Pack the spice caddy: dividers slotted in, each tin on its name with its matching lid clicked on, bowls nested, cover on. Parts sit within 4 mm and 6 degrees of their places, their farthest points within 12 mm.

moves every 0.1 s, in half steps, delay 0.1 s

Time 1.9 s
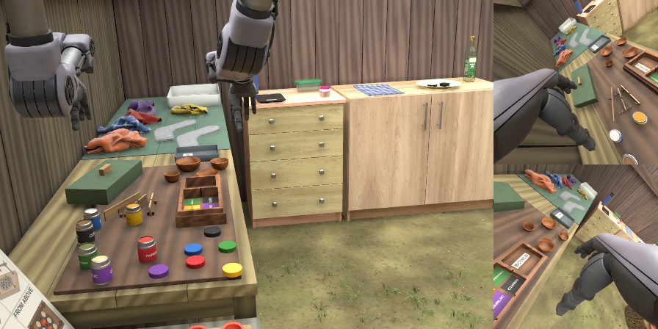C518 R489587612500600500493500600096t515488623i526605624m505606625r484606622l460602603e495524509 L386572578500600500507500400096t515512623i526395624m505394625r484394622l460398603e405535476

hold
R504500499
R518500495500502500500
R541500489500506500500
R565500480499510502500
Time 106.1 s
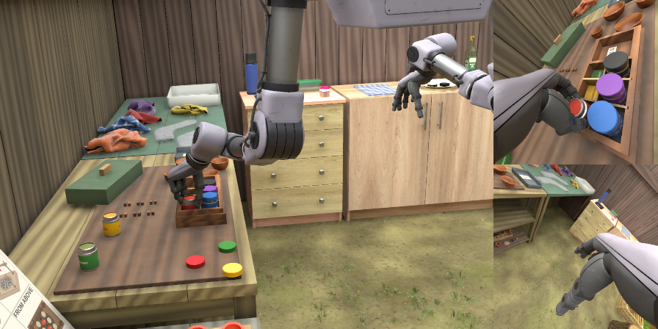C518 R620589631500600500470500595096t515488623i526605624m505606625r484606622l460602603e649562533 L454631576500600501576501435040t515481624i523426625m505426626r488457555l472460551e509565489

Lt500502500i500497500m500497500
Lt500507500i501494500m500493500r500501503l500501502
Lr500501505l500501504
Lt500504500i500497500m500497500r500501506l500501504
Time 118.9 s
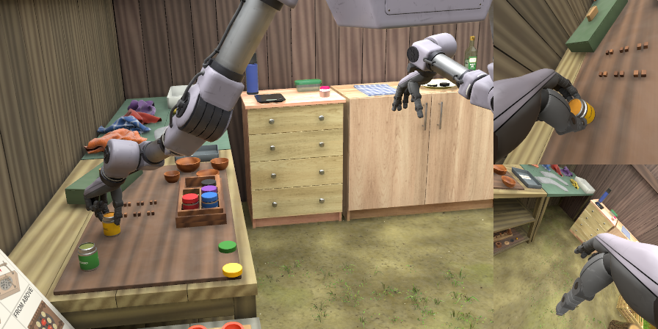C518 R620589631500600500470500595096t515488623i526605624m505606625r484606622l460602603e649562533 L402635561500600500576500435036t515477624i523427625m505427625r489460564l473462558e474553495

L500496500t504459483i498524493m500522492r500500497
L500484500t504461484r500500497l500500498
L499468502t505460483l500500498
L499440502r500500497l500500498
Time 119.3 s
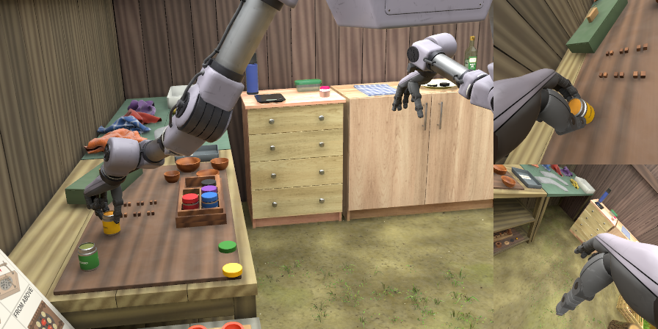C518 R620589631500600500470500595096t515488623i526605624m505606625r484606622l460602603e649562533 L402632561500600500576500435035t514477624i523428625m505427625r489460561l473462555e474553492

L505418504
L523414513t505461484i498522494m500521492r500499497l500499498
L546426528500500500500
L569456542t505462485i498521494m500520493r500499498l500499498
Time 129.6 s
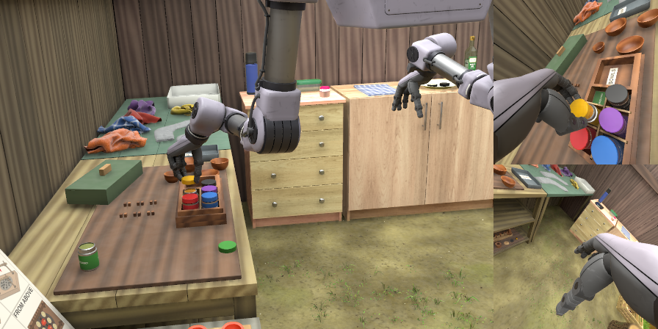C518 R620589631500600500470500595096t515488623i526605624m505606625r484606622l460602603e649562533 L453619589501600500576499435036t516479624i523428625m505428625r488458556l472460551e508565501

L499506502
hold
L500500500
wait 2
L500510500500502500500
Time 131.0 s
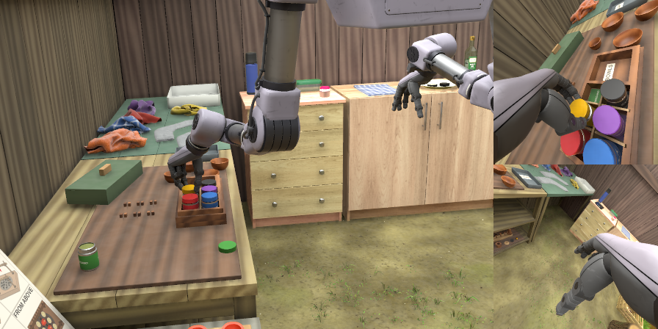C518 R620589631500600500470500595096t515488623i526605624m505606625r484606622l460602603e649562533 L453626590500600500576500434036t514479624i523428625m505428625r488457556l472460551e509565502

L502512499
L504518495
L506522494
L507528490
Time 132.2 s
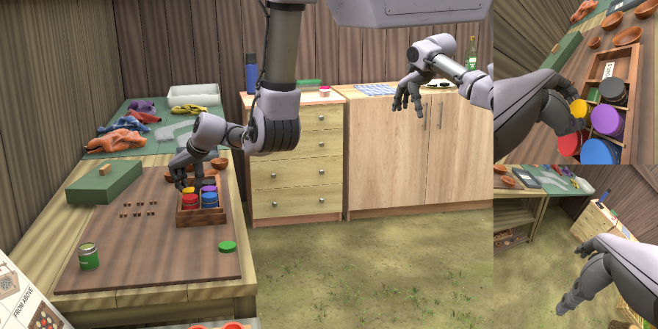C518 R620589631500600500470500595096t515488623i526605624m505606625r484606622l460602603e649562533 L453628590499600501575502434036t514479624i523429625m505428625r488457556l472460550e509565503

L499500502t500501500i500500499m500500499
Li500499500
Lt500500499m500499500
Li500499500
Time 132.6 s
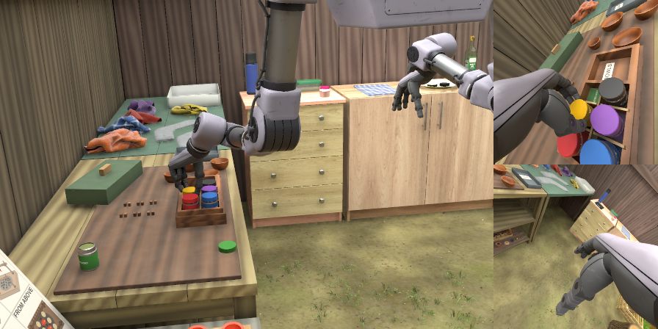C518 R620589631500600500470500595096t515488623i526605624m505606625r484606622l460602603e649562533 L453628590499600501575502434041t513482624i523427625m505426625r488457556l472460550e509565503

L500498500t500502500i500498500m500498500
L500484500t501506500i501493500m500493500r500501503l500501503
L497468495t501504501i500495500m500494500r500501505l500501504
L482462471500498500500t501504501i501493500m500494500r500502506l500501504
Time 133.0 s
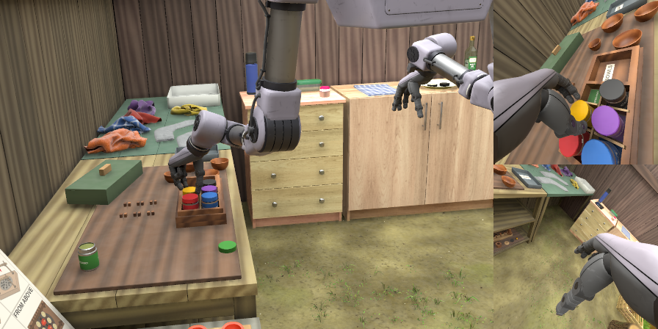C518 R620589631500600500470500595096t515488623i526605624m505606625r484606622l460602603e649562533 L453625590499600501575502434048t514486624i523423625m505422625r488458558l472461552e509565502

L460468446498494499500r500502506l500501505
L445482425498492499500t501501500i500498500m500499500l500501504
L440496417500492500500r500501503l500501504
L439502412501492498500
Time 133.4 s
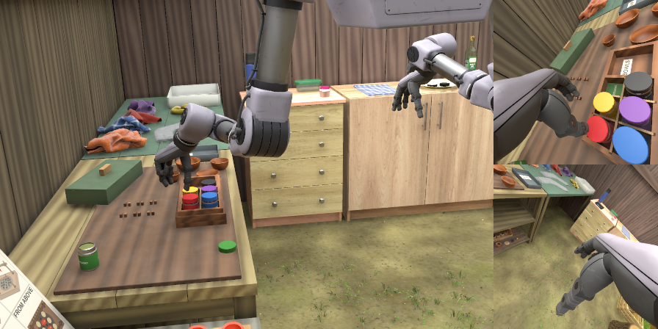C518 R620589631500600500470500595096t515488623i526605624m505606625r484606622l460602603e649562533 L442620576499600501578501438055t515488624i524418625m505418625r489460565l473462558e500563488

L436502414501490498500
L436502414500490500500
L438502414500492500500
L436502414500492500500
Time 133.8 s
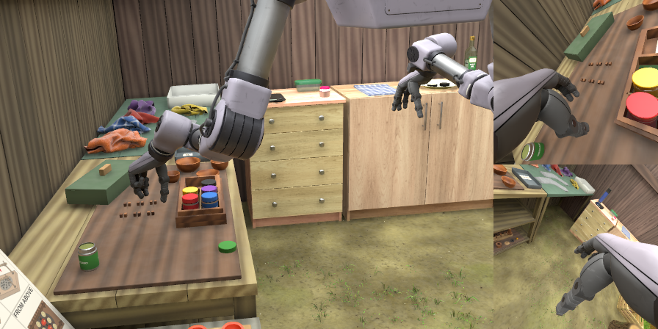C518 R620589631500600500470500595096t515488623i526605624m505606625r484606622l460602603e649562533 L428620557499600501582501443055t515488624i524418625m505418625r489460566l473462559e486555472

L435502411500490500500
L438502414500490500500
L438504414498490499500
L435502411498492499500
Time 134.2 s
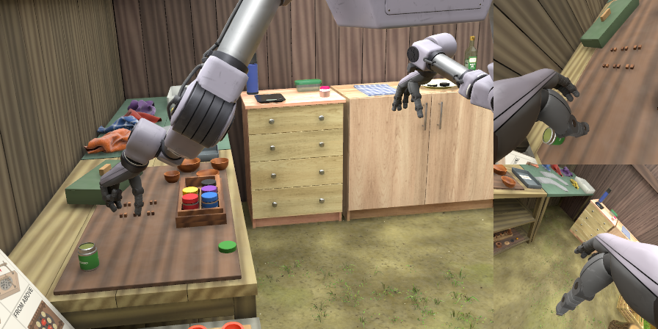C518 R620589631500600500470500595096t515488623i526605624m505606625r484606622l460602603e649562533 L414621539500600501586500449055t515488624i524418625m505418625r489460566l473462559e474543460

L435502411500492500500
L438504414499490502500
L446506423499492502500
L462516447500494500500
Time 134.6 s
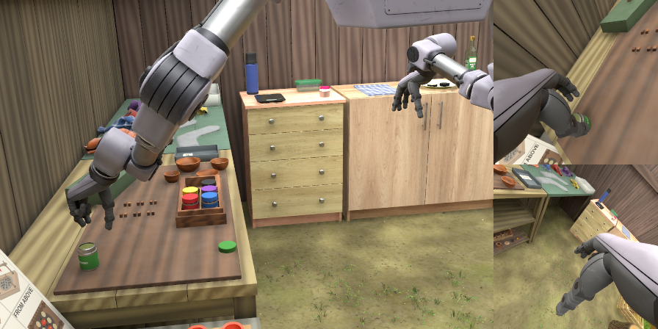C518 R620589631500600500470500595096t515488623i526605624m505606625r484606622l460602603e649562533 L401622521500600500589501455055t515488624i524418625m505418625r489460566l473462559e465532453

L481524473
L495520494
L499508498
hold
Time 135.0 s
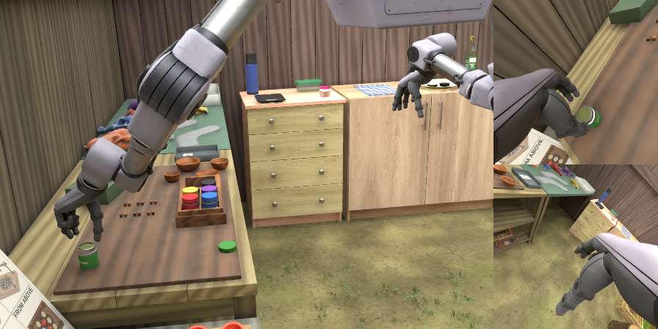C518 R620589631500600500470500595096t515488623i526605624m505606625r484606622l460602603e649562533 L398625518500600501590500456055t515488624i524418625m505419625r489460566l473462559e466534454

hold
hold
L500512500
L501522498
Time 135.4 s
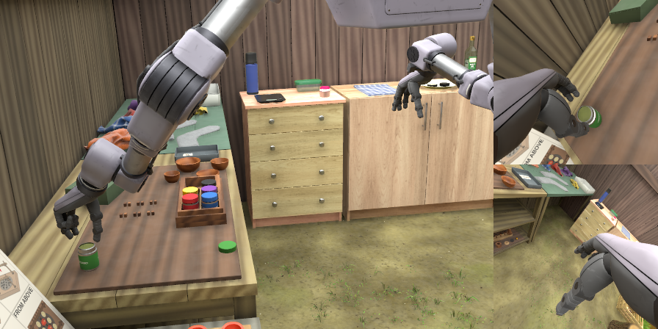C518 R620589631500600500470500595096t515488623i526605624m505606625r484606622l460602603e649562533 L398626517500600500590500456055t515488624i524418625m505418625r489460566l473462559e467535455

L503530497500498500500
L502532499
L500530500
L500526500t500498500i500502500m500502500
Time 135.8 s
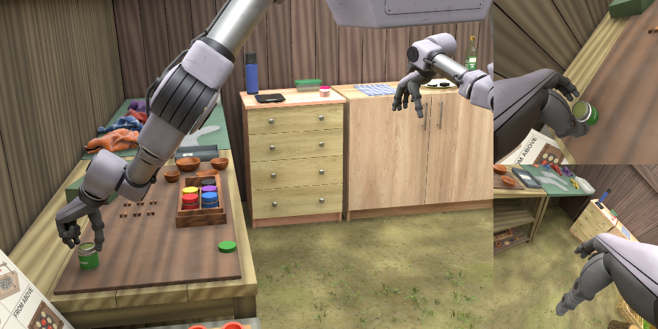C518 R620589631500600500470500595096t515488623i526605624m505606625r484606622l460602603e649562533 L398632517500600500590500457055t515488624i524418625m505419625r489460566l473462559e470540459

L500516500t500495500i499505500m500505500
L501508498t500491500i499508500m500508500
Lt500489500i499510500m500510500
Lt500489500i499511500m500511500
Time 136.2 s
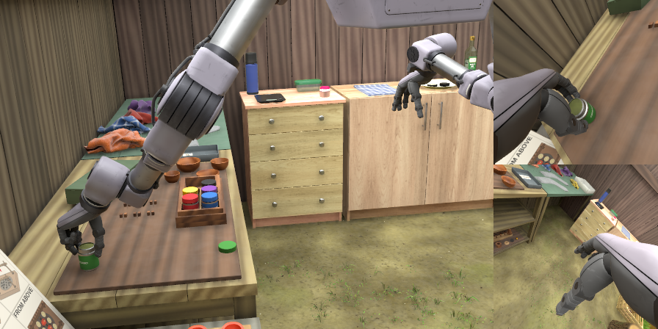C518 R620589631500600500470500595096t515488623i526605624m505606625r484606622l460602603e649562533 L398635517500600500590500457040t515481624i523426625m505427625r489460566l473462559e471542460

Lt501494499i500503499m500502499
L500500500t502477494i499509497m500508496r500499498l500500498
Lt504462486i499517495m500515493r500500497
Lt504460484i498520495m500518493r500500497l500500497
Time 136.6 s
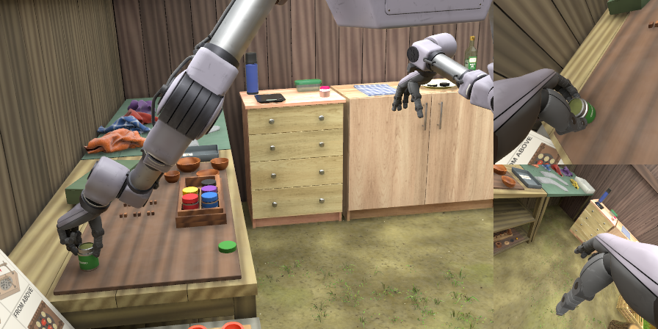C518 R620589631500600500470500595096t515488623i526605624m505606625r484606622l460602603e649562533 L398635517500600500590500457035t515478624i523427625m505428625r489460564l473462558e471542460

Lt505459483i498524493m500521492r500500497
Lr500500497l500500498
L500490500t505460483r500500497l500500498
L500474500r500499497l500500498
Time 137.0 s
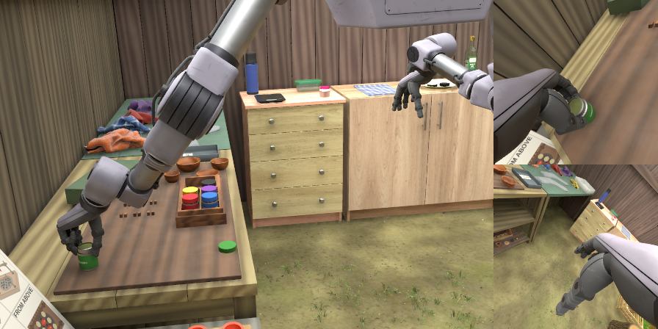C518 R620589631500600500470500595096t515488623i526605624m505606625r484606622l460602603e649562533 L398635517500600500590500457035t514477624i523427625m505428625r489460561l473462556e471542460

L498448501
L499418504t505461483r500499498l500499498
L512410522498502499500
L529422549498504499500t505462485i498523494m500520493r500499498l500499498
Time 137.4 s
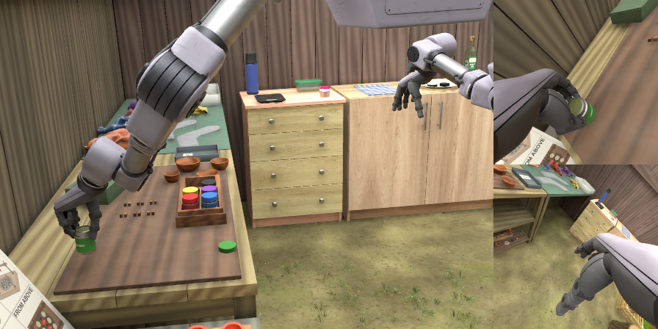C518 R620589631500600500470500595096t515488623i526605624m505606625r484606622l460602603e649562533 L399619518499600500590500456035t514477624i523427625m505428625r488459557l473462553e463528452

L544448574501506498500
L551478587501508498500
L557494595500510500500t505463486i498522494m500519493r500499499l500499499
L558498597500510500500t505464486i498521494
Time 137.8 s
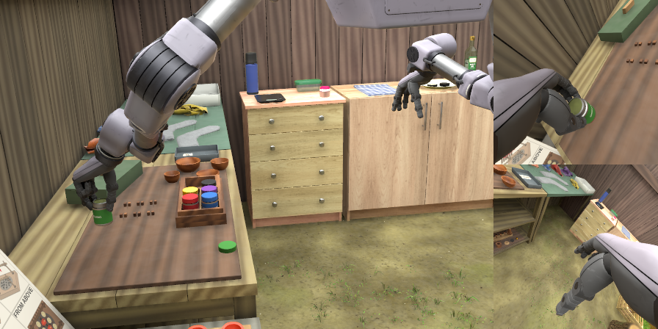C518 R620589631500600500470500595096t515488623i526605624m505606625r484606622l460602603e649562533 L408612533500600500588500452035t514477624i523427625m505428625r488458556l473461552e462529453

L555500594501508498500t505465487i498520494m500518493l500499499
L553500593501508498500t505466488
L555500594500508500500m500517494
L555500594500508500500
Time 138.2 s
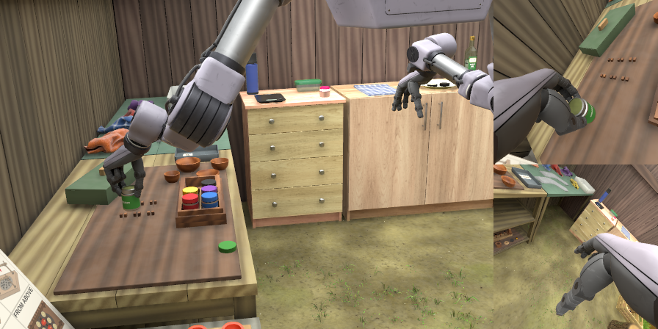C518 R620589631500600500470500595096t515488623i526605624m505606625r484606622l460602603e649562533 L422613556500600499584500446035t515478624i523427625m505429625r488457555l472460551e478551470

L556500597500508500500
L555500594500508500500
L556500592500508500500
L556500597502508501500
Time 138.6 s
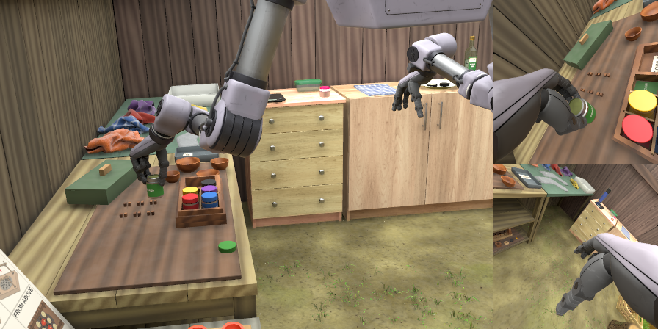C518 R620589631500600500470500595096t515488623i526605624m505606625r484606622l460602603e649562533 L435613576500600499581499441035t515478624i523427625m505429625r488457555l472460551e492561489

L555500594502508501500
L555500594500508500500
L552506589500508500500
L548520582500508500500
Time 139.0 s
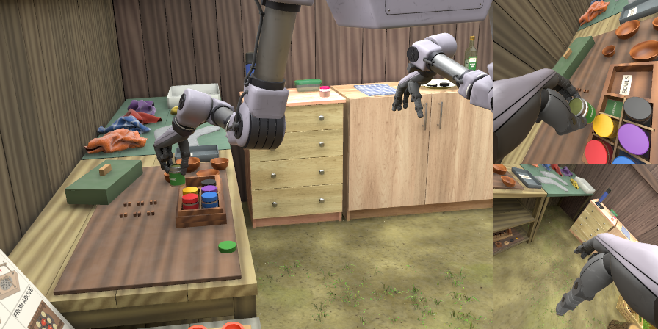C518 R620589631500600500470500595096t515488623i526605624m505606625r484606622l460602603e649562533 L447613596500600499577500437035t515478624i523427625m505429625r488457555l472460551e504563508

L536532561
L518536531
L503530505
hold
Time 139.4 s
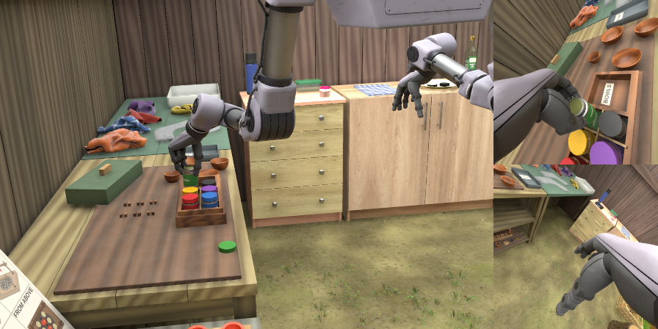C518 R620589631500600500470500595096t515488623i526605624m505606625r484606622l460602603e649562533 L452620604500600499576499435035t515478624i523427625m505429625r488457555l472460551e508562516

L498502499
hold
hold
hold
L499508498501502498500
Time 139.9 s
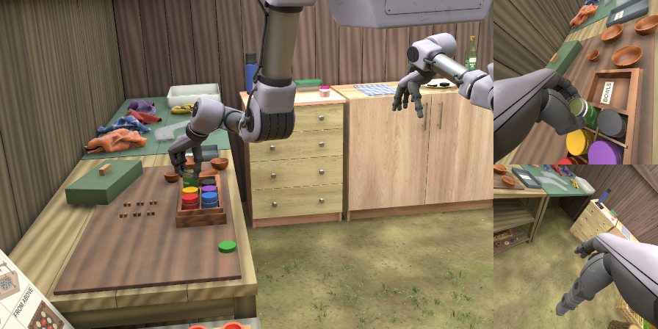C518 R620589631500600500470500595096t515488623i526605624m505606625r484606622l460602603e649562533 L452621604500600499576500435035t515478624i523427625m505429625r488457555l472460551e508562516

L498518493501502496500
L498530493
L501538498
L501536502
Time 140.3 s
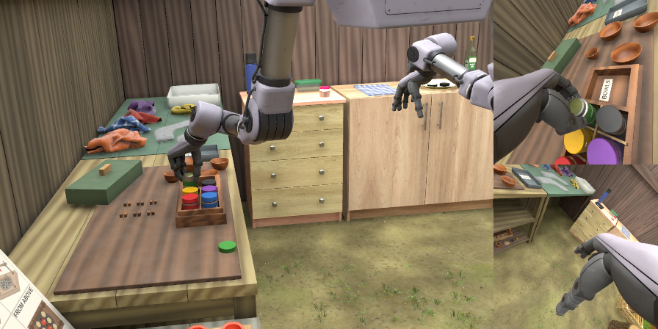C518 R620589631500600500470500595096t515488623i526605624m505606625r484606622l460602603e649562533 L451625603502600500575499434035t515478624i523427625m505429625r488457555l472460551e507562516

L501528502
L500518500
L501510498t502473492i499515497m500513496
Lt501491498i500505499m500504499
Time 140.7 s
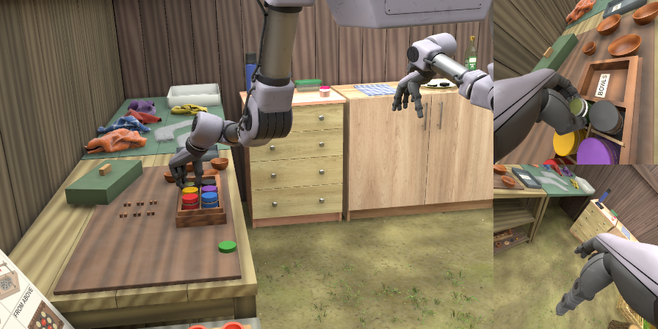C518 R620589631500600500470500595096t515488623i526605624m505606625r484606622l460602603e649562533 L452631603502600500575499434035t515478624i523427625m505429625r488457555l472460551e507562517

L498500499t500501500i500499500m500499500
hold
Li500499500m500499500
Lt500499500i500499500m500499500
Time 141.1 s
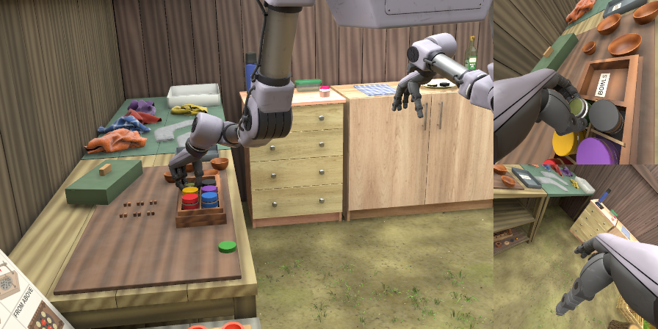C518 R620589631500600500470500595096t515488623i526605624m505606625r484606622l460602603e649562533 L451631603502600500575499434039t515481624i523426625m505427625r488457555l472460551e506562517

Lt500502500i500497500m500497500
Lt500507500i501493500m500493500r500501503l500501502
Lt500507500m500493500r500503506l501502505
Lt500504500i500497500m500496500r500502507l501502507
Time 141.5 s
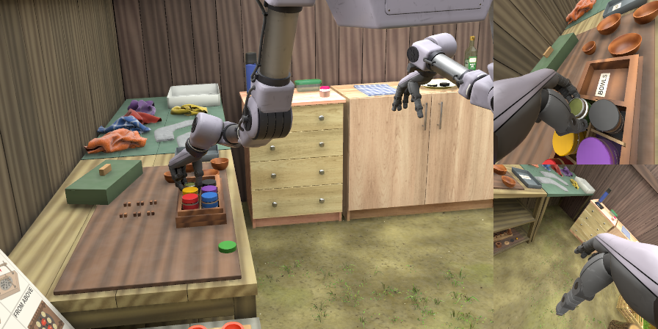C518 R620589631500600500470500595096t515488623i526605624m505606625r484606622l460602603e649562533 L451631603502600500575499434048t515485624i523421625m505422625r488458557l472461552e506562517

L500496500t500500499m500499500r500502506l500501505
L500484500t500499500i500502500m500501500r500500505l500500504
L503472497t500501500i500499500m500499500r500500503
L508458480t500502500m500498500
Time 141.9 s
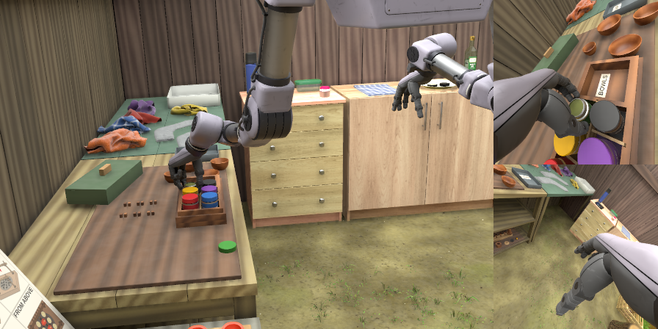C518 R620589631500600500470500595096t515488623i526605624m505606625r484606622l460602603e649562533 L451629603501600500575499434051t515486624i523420625m505420625r489460565l473462559e507562516

L517452459
L527468433500500500500t500501500
L536490417
L541502406
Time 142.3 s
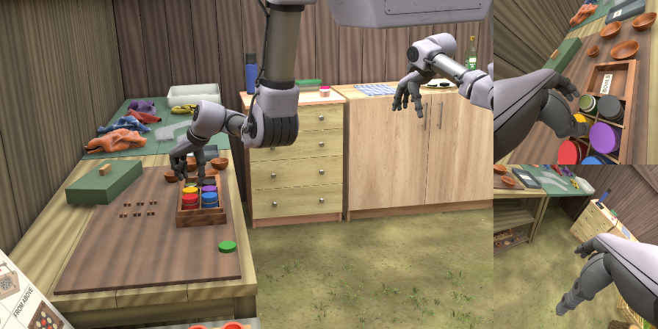C518 R620589631500600500470500595096t515488623i526605624m505606625r484606622l460602603e649562533 L455621592501600500575499434055t515488624i524419625m505418625r489460566l473462559e511565501

L539502407500500500500
L539500407
L539502405
L539502405
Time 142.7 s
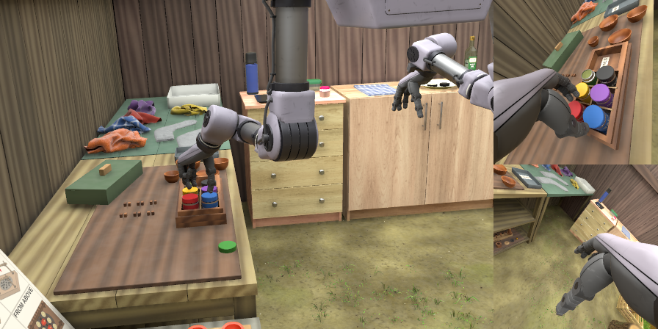C518 R620589631500600500470500595096t515488623i526605624m505606625r484606622l460602603e649562533 L464621572501600501576500434055t515488624i524419625m505418625r489460566l473462559e519564480

L539502407
L539502407500500500500
L539502407
L539502407
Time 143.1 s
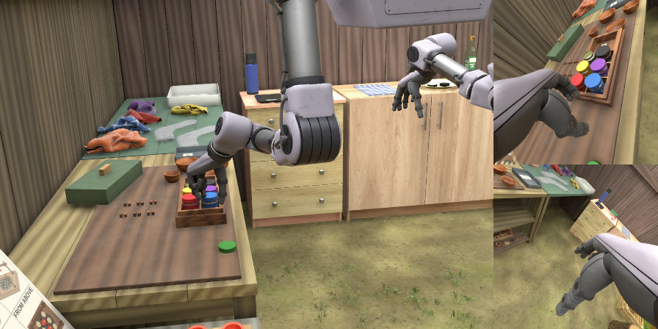C518 R620589631500600500470500595096t515488623i526605624m505606625r484606622l460602603e649562533 L472621551501600501576500434055t515488624i524419625m505418625r489460566l473462559e526558460

L538508409499500502500
L531530426
L523554446
L511554470
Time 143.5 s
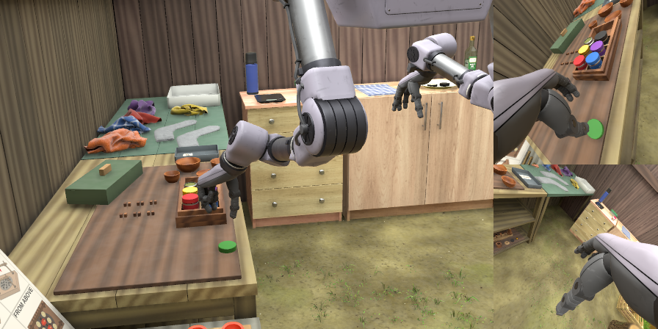C518 R620589631500600500470500595096t515488623i526605624m505606625r484606622l460602603e649562533 L479626534500600500576501434055t515488624i524419625m505418625r489460566l473462559e531550448

L503538490
L499520502
hold
L501502498
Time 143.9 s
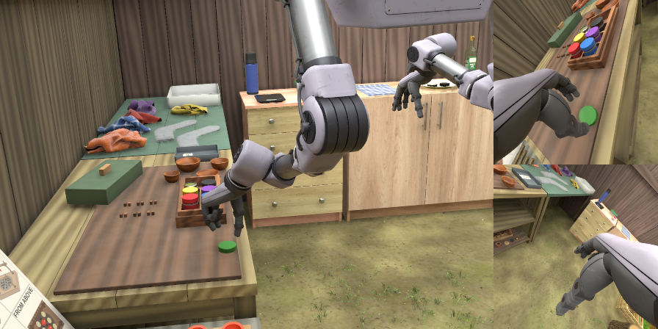C518 R620589631500600500470500595096t515488623i526605624m505606625r484606622l460602603e649562533 L479633532500600501575501434055t515488624i524419625m505418625r489460566l473462559e530551449

hold
hold
hold
L500510500
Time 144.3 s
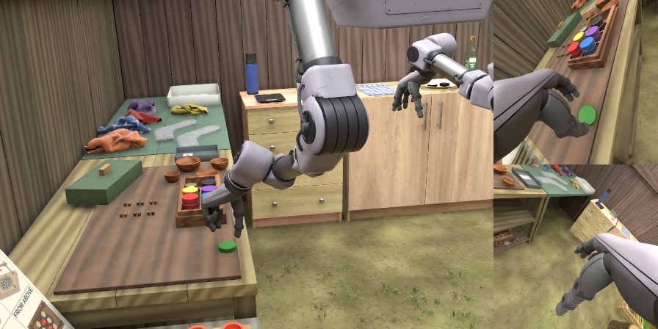C518 R620589631500600500470500595096t515488623i526605624m505606625r484606622l460602603e649562533 L479633531500600500575500434055t515488624i524419625m505418625r489460566l473462559e530551449

L500520500
L500532500
L500538500499498498500
L500534500
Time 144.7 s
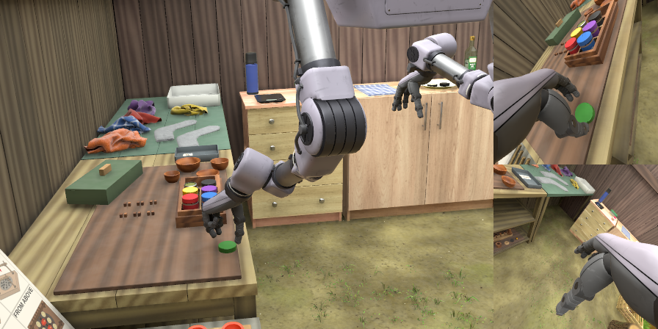C518 R620589631500600500470500595096t515488623i526605624m505606625r484606622l460602603e649562533 L479639531500600500576500435055t515488624i524419625m505418625r489460566l473462559e529552451

L500524500500500500500t500498500i500502500m500502500
L500514500t500495500i500505500m500505500
L500506500t500495500
L500502500t500495500i500505500m500505500
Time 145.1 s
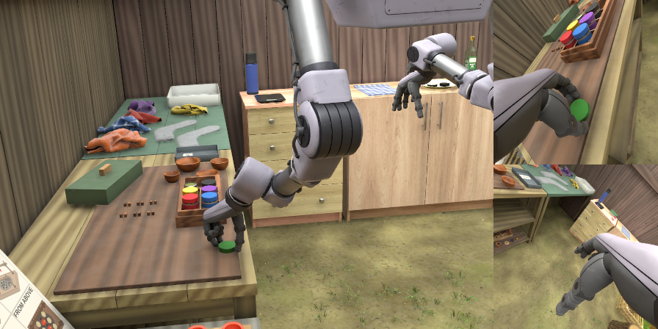C518 R620589631500600500470500595096t515488623i526605624m505606625r484606622l460602603e649562533 L480643531500600500576500435047t515485624i523422625m505422625r489460566l473462559e529553453

Lt500496500i500505500m500505500
Lt500496500i500505500m500505500
Lt500496500i500505500m500505500
Lt500501500i500500499m500502500
Lt501484497i499507498m500507498r500500499l500500499
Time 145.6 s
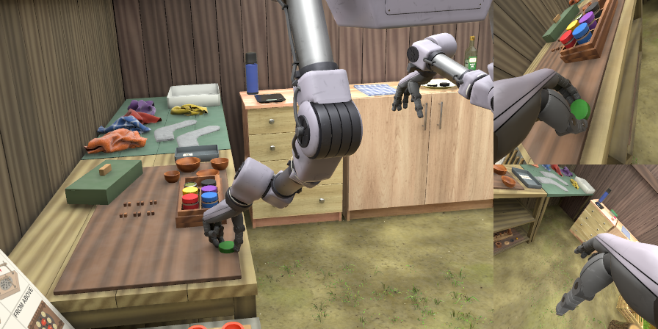C518 R620589631500600500470500595096t515488623i526605624m505606625r484606622l460602603e649562533 L479643531500600500576500435040t515482624i523427626m505428626r489460566l473462559e529553453

L500498500t503468491i499515496m500513495r500500497l500500497
L500486500t504462487i499518495m500516493
L500466500i499519496m500517494r500500497
L499438502i498520495m500518493r500500497l500500498
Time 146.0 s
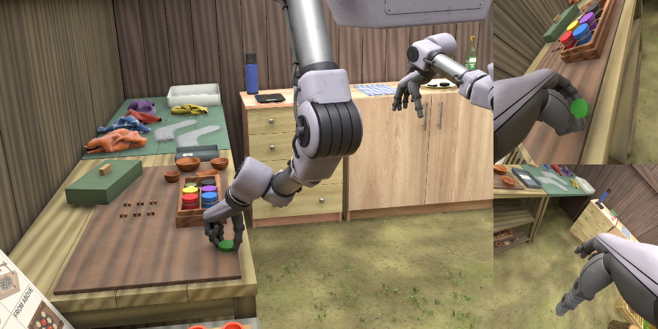C518 R620589631500600500470500595096t515488623i526605624m505606625r484606622l460602603e649562533 L479641531500600500576500435036t515479624i523427625m505428625r489460563l473462557e529552451

L496416507l500500498
L487414529r500500497l500500498
L477426556t505461485i498522494m500520493l500499498
L469454581t505459483i498523493m500521492r500499497l500499498
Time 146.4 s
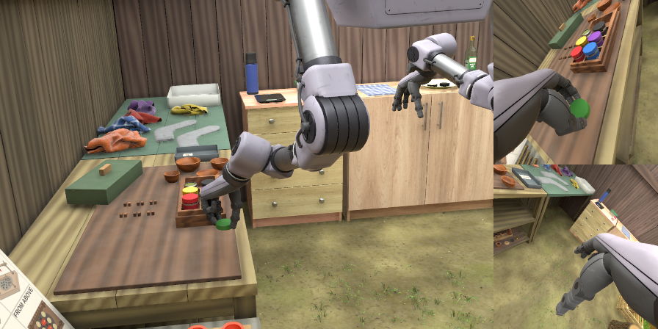C518 R620589631500600500470500595096t515488623i526605624m505606625r484606622l460602603e649562533 L478624535500600500576500435036t515479624i523427625m505428625r489460559l473462554e529552451

L463478593l500499498
L460492599r500499498l500499498
L460496597
L460496599
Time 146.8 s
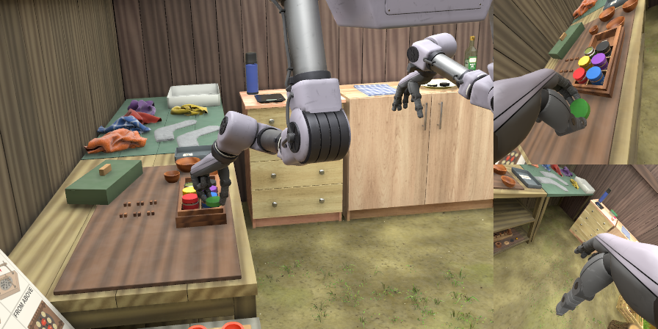C518 R620589631500600500470500595096t515488623i526605624m505606625r484606622l460602603e649562533 L470620555501600500576499435036t514479624i523427625m505428625r488459557l472461552e523561469

L460494597r500498499l500499499
L461494595
L461494595
L461494595
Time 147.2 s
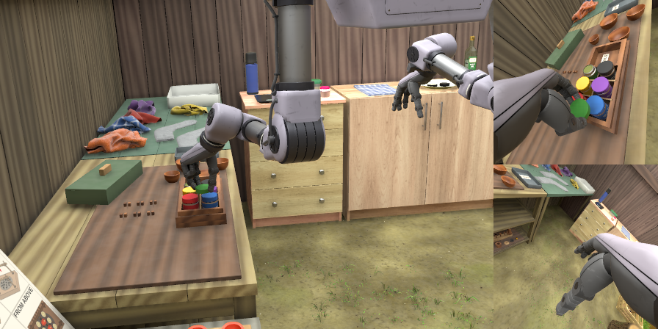C518 R620589631500600500470500595096t515488623i526605624m505606625r484606622l460602603e649562533 L463619574501600500576499435036t514479624i523427625m505428625r488457556l472460551e517565485

L461494595
L461496595
L465498588
L475506563
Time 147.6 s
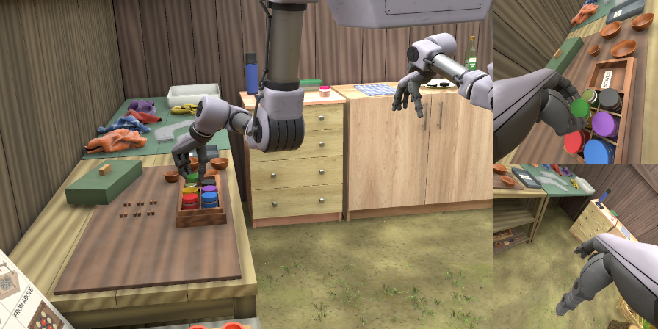C518 R620589631500600500470500595096t515488623i526605624m505606625r484606622l460602603e649562533 L454618597501600500576499435036t514479624i523427625m505428625r488457555l472460551e509564511

L488512532
L497514510
L499506502
hold
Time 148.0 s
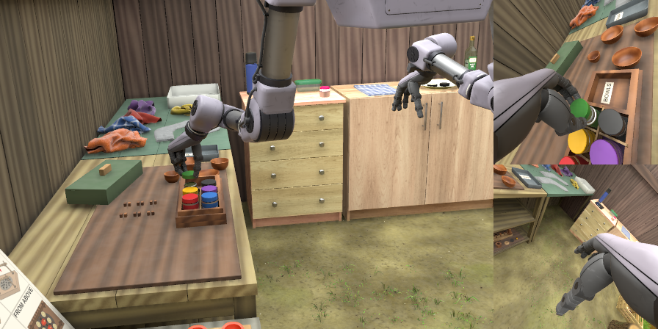C518 R620589631500600500470500595096t515488623i526605624m505606625r484606622l460602603e649562533 L452620603501600500576499435036t514479624i523427625m505428625r488457555l472460551e507562516

hold
hold
L501508498
L501518498
L501522498502500501500
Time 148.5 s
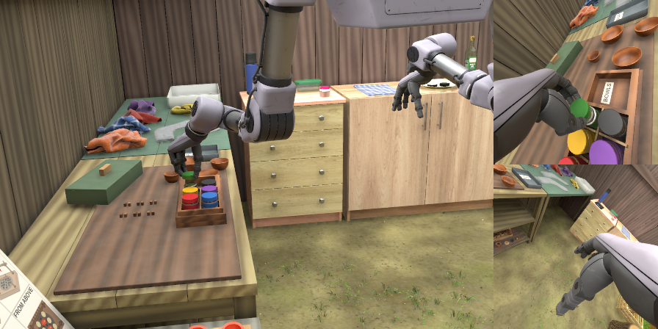C518 R620589631500600500470500595096t515488623i526605624m505606625r484606622l460602603e649562533 L452621603500600500576500435036t514479624i523427625m505428625r488457555l472460551e508562516

L500520500
L501516498
L500514500
L500512500
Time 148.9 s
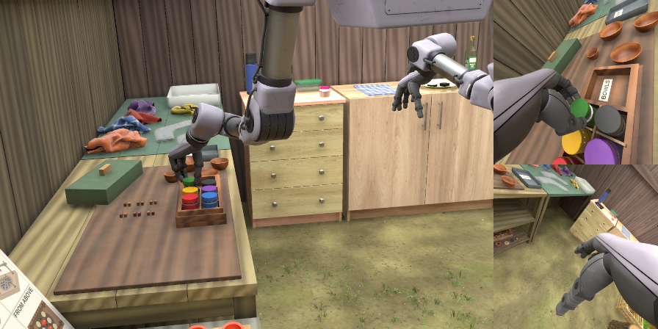C518 R620589631500600500470500595096t515488623i526605624m505606625r484606622l460602603e649562533 L452625603500600501576500435036t514479624i523427625m505428625r488457555l472460551e508562516

L500512500
L501514498
L503514497
L504518495
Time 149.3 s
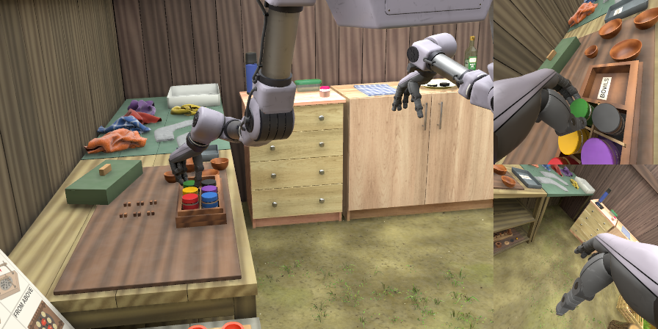C518 R620589631500600500470500595096t515488623i526605624m505606625r484606622l460602603e649562533 L452627603500600501576501435036t514479624i523428625m505429625r488457555l472460551e508562516

L506524494
L507528492499500498500
L510530488
L510530488
